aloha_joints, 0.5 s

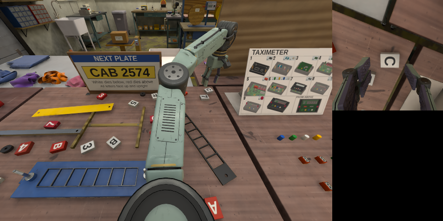R joints -2 109 88 48 -102 -104 -69, 827 -258 72, 0 0 -100, 36 -93 0, 64. Torso joints 549. Base. Head 0 45. Camera 238 0 422, 71 0 -71, 0 -100 0
[-0.034, 1.895, 1.533, 0.837, -1.787, -1.813, -1.202, 0.53, 0.549, 0.000, 0.000, 0.000, -0.002, 0.783]

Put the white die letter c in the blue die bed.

[-0.042, 1.878, 1.531, 0.860, -1.779, -1.797, -1.214, 0.53, 0.549, 0.000, 0.000, 0.000, -0.003, 0.783]
